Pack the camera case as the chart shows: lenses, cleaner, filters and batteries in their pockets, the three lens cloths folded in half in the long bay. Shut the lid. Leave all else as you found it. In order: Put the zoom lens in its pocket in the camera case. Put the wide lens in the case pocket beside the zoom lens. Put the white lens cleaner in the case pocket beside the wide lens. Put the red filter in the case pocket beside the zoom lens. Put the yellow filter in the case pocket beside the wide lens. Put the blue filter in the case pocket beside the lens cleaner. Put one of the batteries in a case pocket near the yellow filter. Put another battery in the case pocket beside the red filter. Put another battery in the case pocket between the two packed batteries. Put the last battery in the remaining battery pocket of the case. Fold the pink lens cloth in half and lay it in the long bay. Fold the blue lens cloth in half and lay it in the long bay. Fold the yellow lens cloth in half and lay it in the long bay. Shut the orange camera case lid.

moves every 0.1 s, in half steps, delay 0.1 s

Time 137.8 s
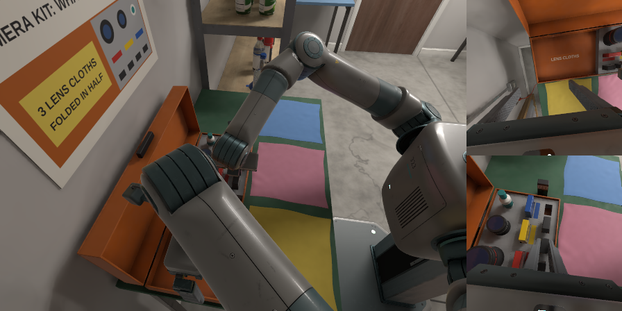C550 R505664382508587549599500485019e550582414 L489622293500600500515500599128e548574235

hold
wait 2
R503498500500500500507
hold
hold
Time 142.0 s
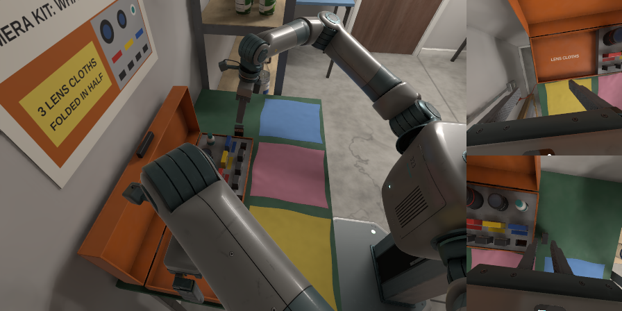C550 R506650429486599503516500599033e583592479 L489622293500600500515500599128e548574235

R498546504
R498550501
R497548500
R499546498
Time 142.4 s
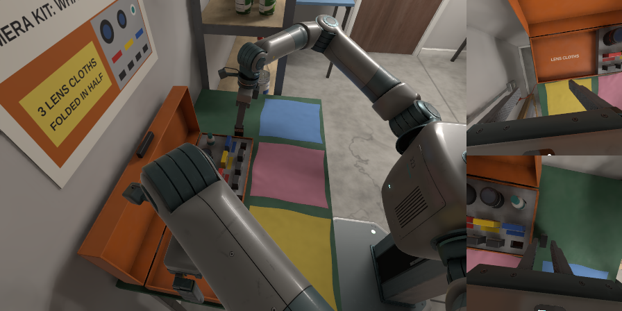C550 R506658430486599502514500599033e583595481 L489622293500600500515500599128e548574235

R500540500
R500532500
R500520500
R500512500
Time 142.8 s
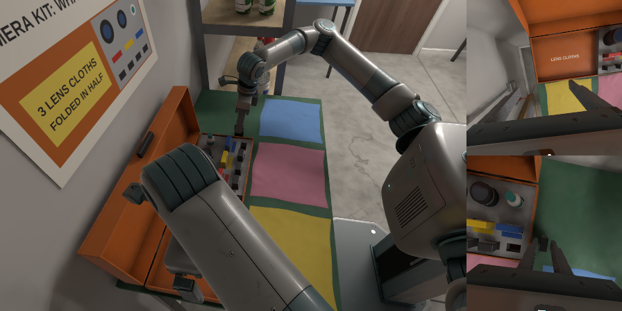C550 R505665430486599502514500599033e582599482 L489622293500600500515500599128e548574235

hold
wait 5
R503496497
hold
hold
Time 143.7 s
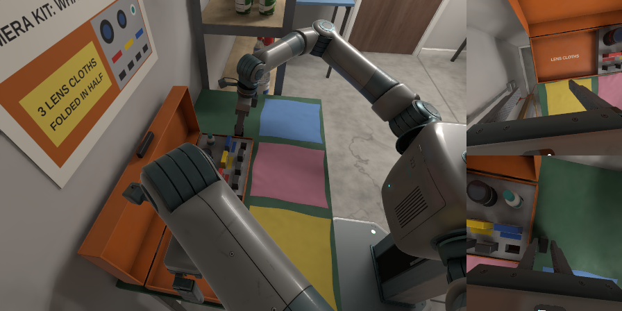C550 R505666430486599502514500599033e582600482 L489622293500600500515500599128e548574235

R502498499
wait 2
R502498499500500500497
R502498499
R502498499500500500497
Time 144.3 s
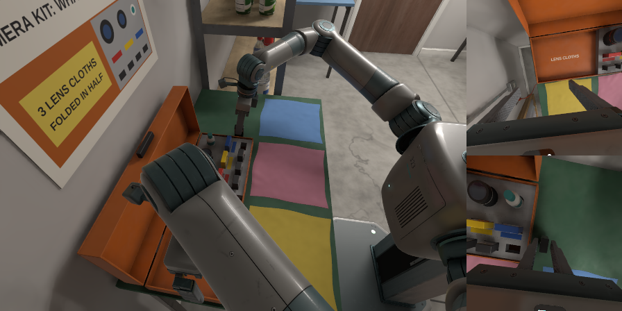C550 R505666430486599502514500599031e582600482 L489622293500600500515500599128e548574235

hold
R502498499500500500497
hold
R502498499500500500497
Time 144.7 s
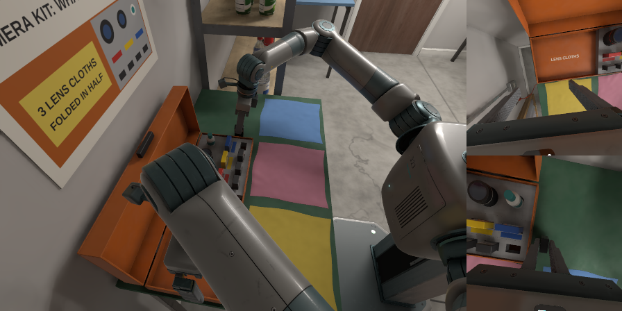C550 R505666430486599502514500599025e582600482 L489622293500600500515500599128e548574235

hold
R503498500500500500497
hold
R503498500500500500497
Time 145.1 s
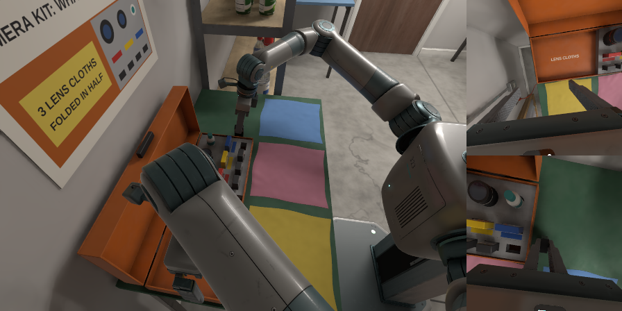C550 R505666430486599502514500599020e581600482 L489622293500600500515500599128e548574235

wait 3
R500492500500502500500
R500484500500504500500
R500470500500510500500
R502458499500516500500
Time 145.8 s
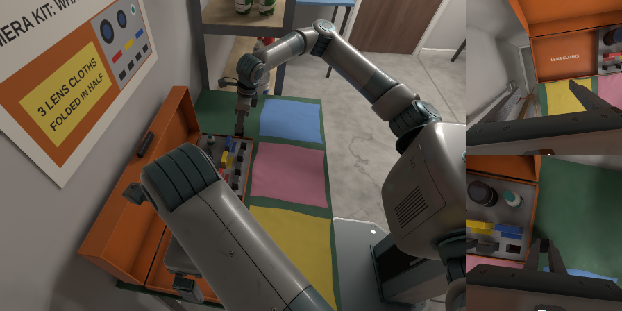C550 R505665430486599502515500599019e581599482 L489622293500600500515500599128e548574235

R503444497501522502500e497466484
R503436497501526502500
R503434497502530499500
R505442496502534499500
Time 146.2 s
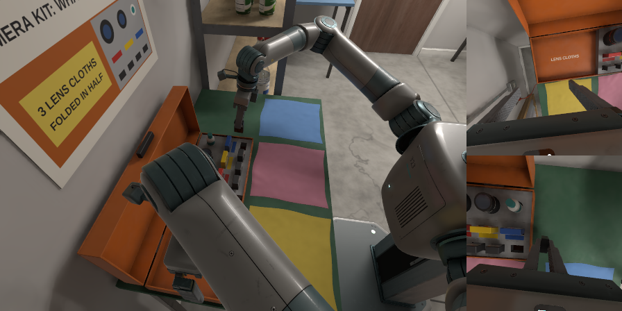C550 R505658430486599503525500597019e582595480 L489622293500600500515500599128e548574235

R505456491500536500500
R506468485500540500500
R507480484500542500500
R508488481500544500500
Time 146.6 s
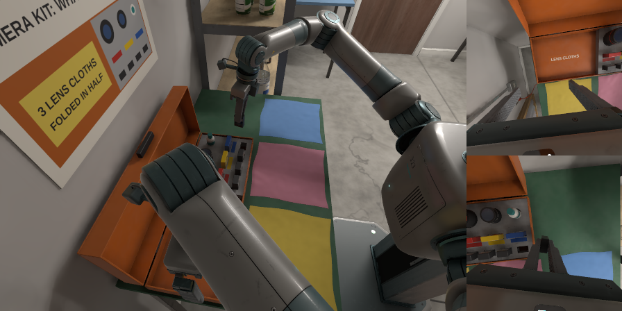C550 R505650429487599506543500590019e581590477 L489622293500600500515500599128e548574235

R508492478500546500500
R510494477500546500500e486480476
R510494477500546500500
R510494477501546502500
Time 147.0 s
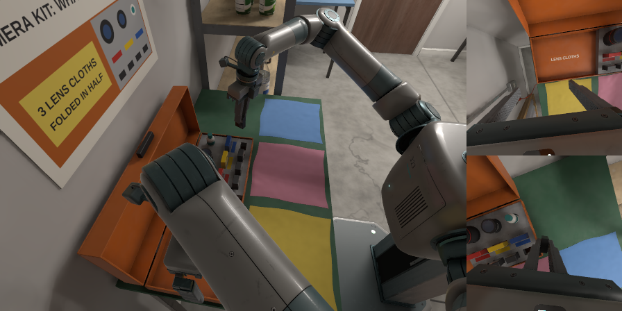C550 R506649426490599509564500577019e579587474 L489622293500600500515500599128e548574235

R510494477500546500500
R510494477500546500500
R508494475500546500500
R507496477500546500500
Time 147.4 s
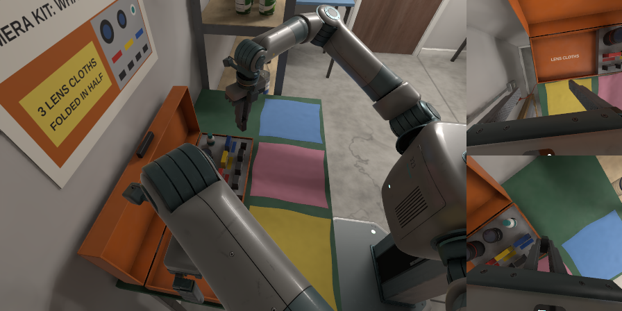C550 R508648422492599512582500558019e577584470 L489622293500600500515500599128e548574235

R506498475500546500500
R507500474498546501500e483486473
R506500472498546501500e483484470
R506500472501546502500
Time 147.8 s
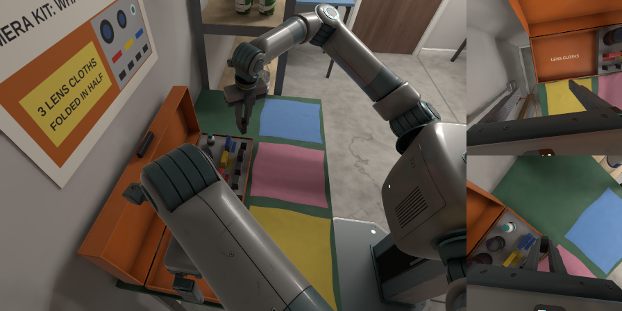C550 R508648418496599513594499535019e575582466 L489622293500600500515500599128e548574235

R505500471500546500500
R504500473500546500500
R504502473500544500500
R504504476500542500500
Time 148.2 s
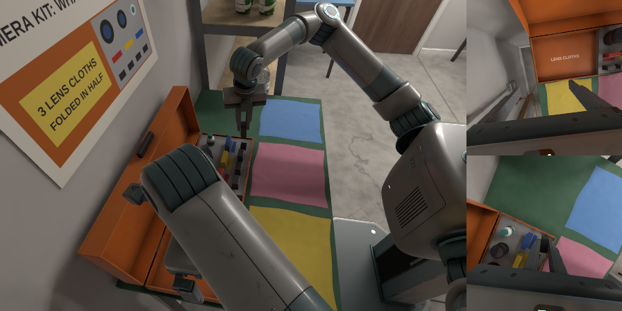C550 R509648414499599514599500510019e573579462 L489622293500600500515500599128e548574235

R504510479501534502500
R503516482500528500500
R504522489498518501500
R503526495498512501500
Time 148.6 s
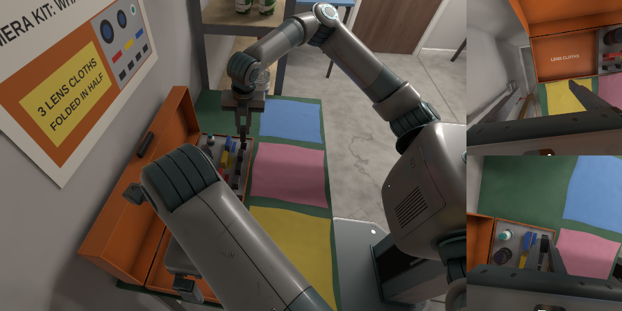C550 R509650410502599514599500489019e570579459 L489622293500600500515500599128e548574235

R503522497
R502518499500502500500
hold
hold
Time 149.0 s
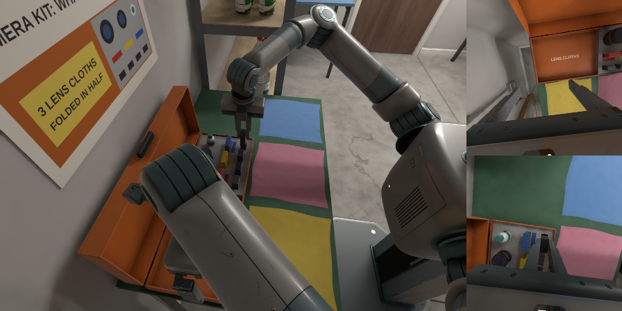C550 R509654409502599514599500484019e570580459 L489622293500600500515500599128e548574235

hold
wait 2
R503500500
R504504502
R504508502
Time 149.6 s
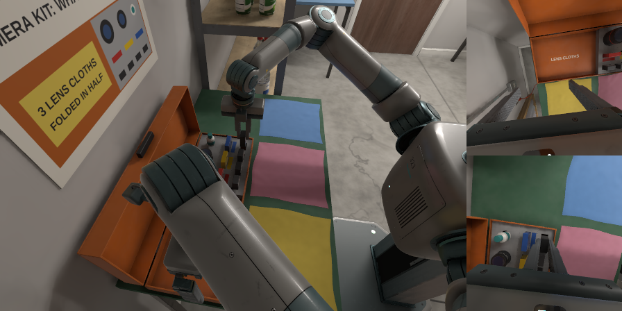C550 R509655409502599514599500484019e569581459 L489622293500600500515500599128e548574235

R504510502
R503512503
R501512502
R501514502
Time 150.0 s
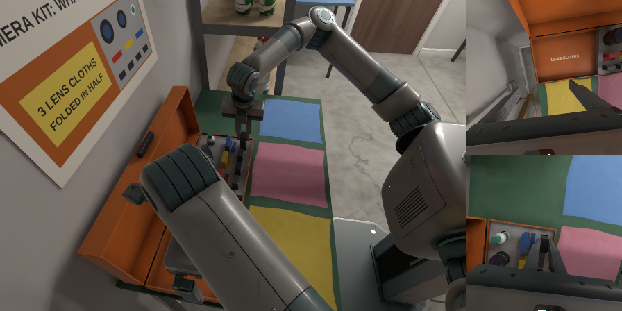C550 R509657409502599514599500484019e569581459 L489622293500600500515500599128e548574235

R503514500
R503514500e495504497
R503514500
R503514500
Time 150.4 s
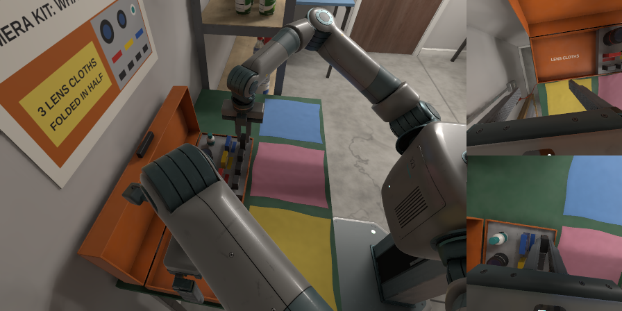C550 R509659410502599514599500484019e569583459 L489622293500600500515500599128e548574235

R503514500
R503514500
R502514499
R502512499
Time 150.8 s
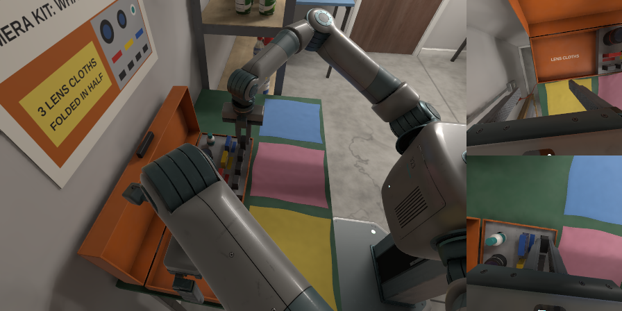C550 R510662410502599514599500484019e568583459 L489622293500600500515500599128e548574235

R502512499
R501512502
R501512502
R501510502
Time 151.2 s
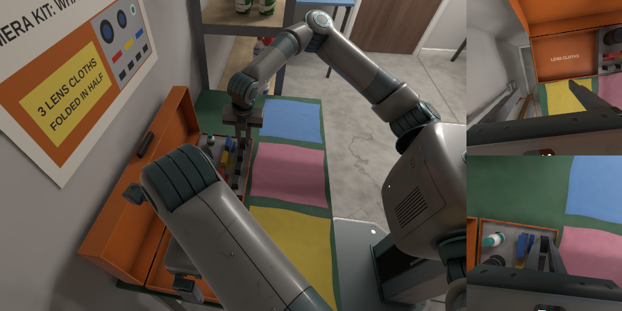C550 R509664409502599514599500484019e568584460 L489622293500600500515500599128e548574235

R503498500
hold
hold
hold
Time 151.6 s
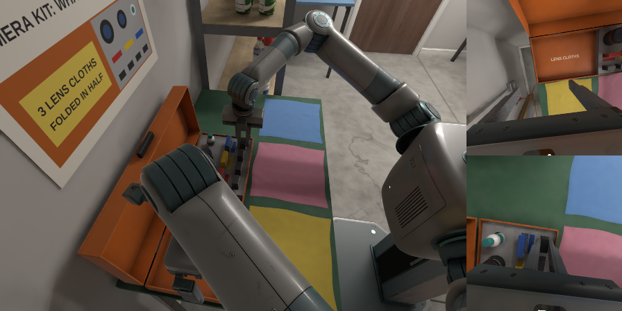C550 R509664409502599514599500484019e568585460 L489622293500600500515500599128e548574235

hold
hold
R501498502500500500507
hold
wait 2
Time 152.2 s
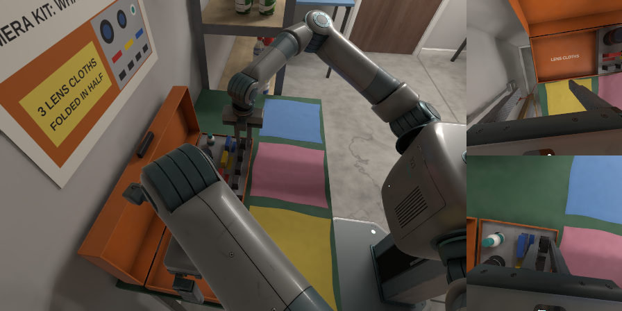C550 R509664410502599514599500484026e568585460 L489622293500600500515500599128e548574235

R503496500 L508500504500496500460
R503490500 L515502509500492500460
R503484500 L524508517500482500460
R502476499 L534512524502474499462
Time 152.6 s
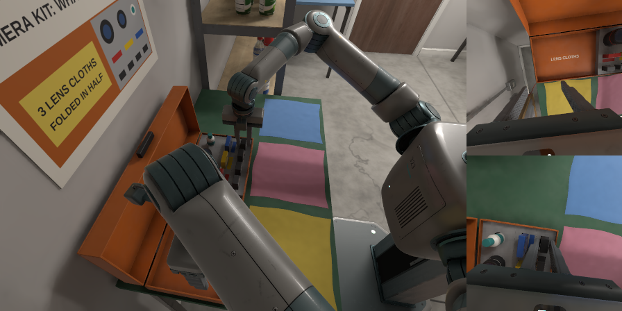C550 R510664410502599514599500484026e568584460 L490623293500600500513500599088e548574235

R502468499 L545518533502466499500
R502462499 L554520539500460497500
R503456500 L559522542500456497500
R503452500 L562522545500454497500e509484505
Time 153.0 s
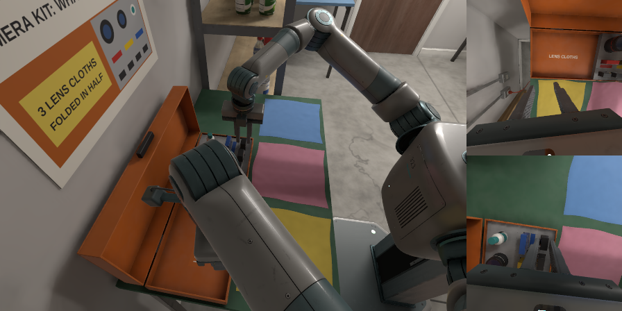C550 R509659409502599514599500484026e569583459 L496626298501600500494500600050e550573234

R506450498 L562524545502452496500e509482505
R509450495498500501524 L562524545503452497500
R518456491496500501500 L561524544503452497500
R527462486493500501500 L562524545502454496500
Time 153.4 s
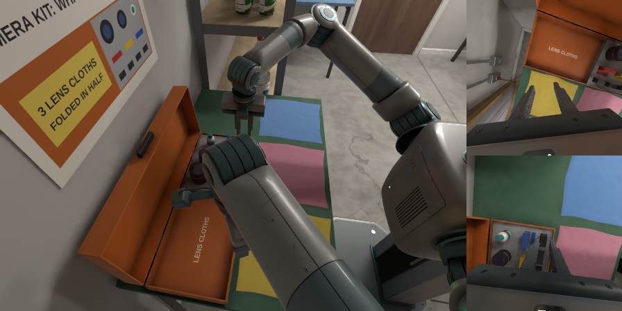C550 R510651409502599513599500485041e570579459 L506630306502600501468499595050e552570234

R539470479491500502500 L561524544502454496500
R549476471488500502500 L562524545502454496500
R561484464484500503500e530492525 L561524544502452499500e509478518
R567488459484500503500 L560526546502452499500e510474522
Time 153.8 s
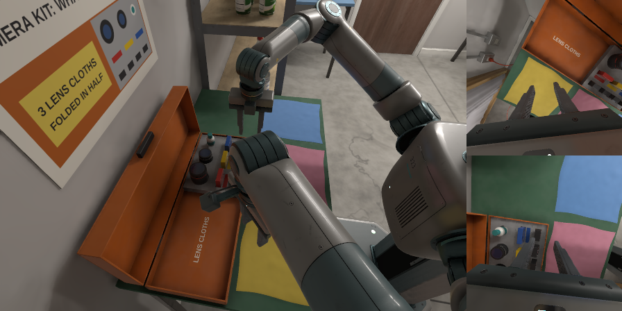C550 R516647405501600508599500485050e573577461 L515634313503600503445500584050e553567235

R573492457481500502500 L560526546502452499500e508472527
R575494455481500502500 L559528548503452497500e505474529
R574500458483500501500 L556532547503452497500e504476530
R577504461486500501500 L554534549503454497500e503476536
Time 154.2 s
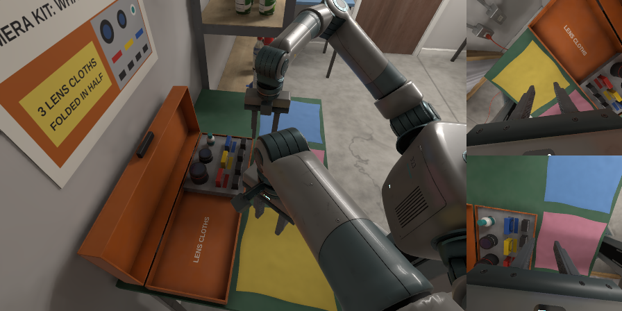C550 R527646399499600499599500485050e579576466 L524638320503600504425499566050e555563239

R576508464488500502500 L553536550502454499500
R576512467490500500500 L553536550502454499500
R573518472 L553536550502452499500
R566520477 L552534548502454499500
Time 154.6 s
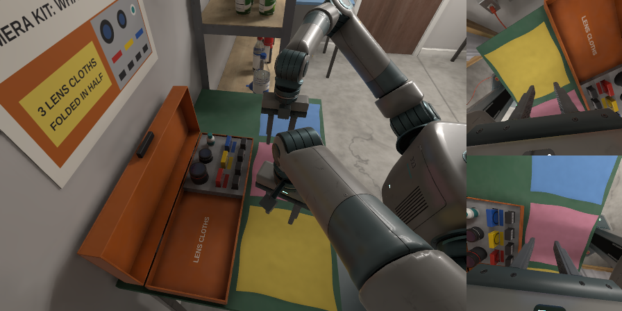C550 R539647393498600493599501484050e584576470 L533644328502600505411500545050e556558245

R557520482 L548532544502456499500
R547516485 L543528537502462499500e509474547
R537512488 L534522529503472500500
R527508492 L523514522503480500500
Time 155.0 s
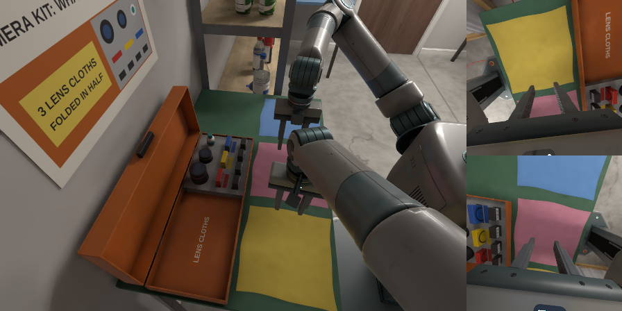C550 R548651390498600492599500484050e585576472 L540650335501600506403500522050e557553253

L514508512
hold
L503500500500498500500
hold
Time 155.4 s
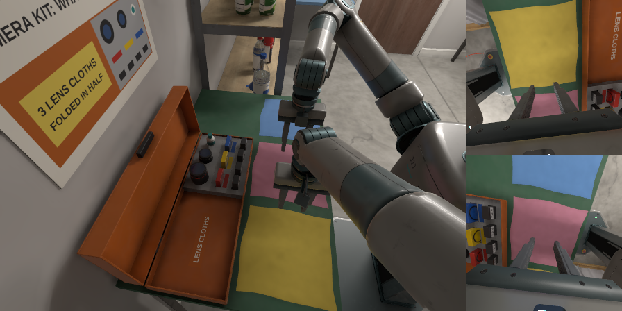C550 R550651390499600492599500484050e586576472 L542651337501600507401500516050e558551256

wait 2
B500496500
B500483500
B500467500
B500456500
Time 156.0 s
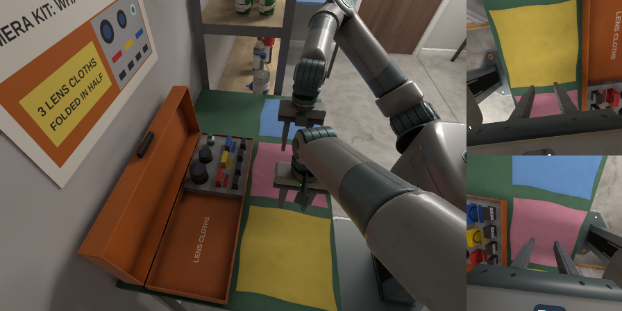C550 R550651391499600492599500484050e586576475 L542651339501600507401500516050e559551258

B500454499
B500461499
R502498493 B500477500
hold
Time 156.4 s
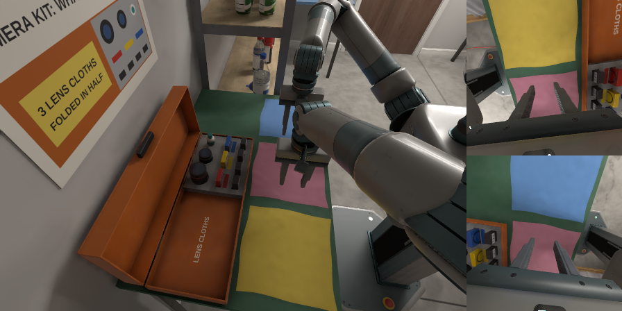C550 R553652411499600491599500484050e589576493 L545651359501600506401500516050e561551277

hold
hold
hold
hold
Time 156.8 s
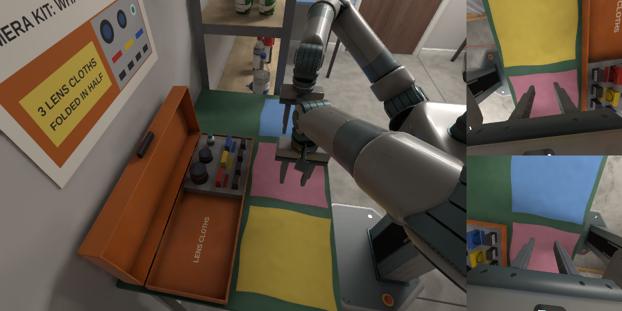C550 R553651410499600492599500485050e589576494 L545651358501600507401500516050e562551277

hold
hold
hold
R502504499 L502504499
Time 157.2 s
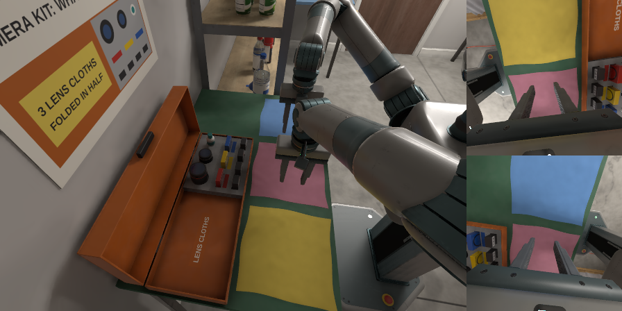C550 R554652412499600492599500484050e589576494 L545651359501600507401500516050e561551278

R503512500 L502512499
R504526499503500500500 L503526500498500501500
R504538499504500499500 L503538497496500501500
R505552496507500499500 L503552497
